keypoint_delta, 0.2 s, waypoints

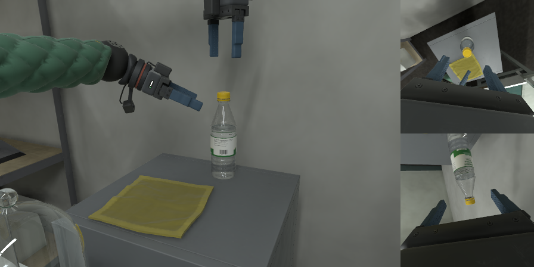R -18 127 692, 88 45 11, -12 0 99, 105. L 56 18 702, -1 100 0, 50 0 -86, 80. Camera 327, -1 29 96, 100 2 0

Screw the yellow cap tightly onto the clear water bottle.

done
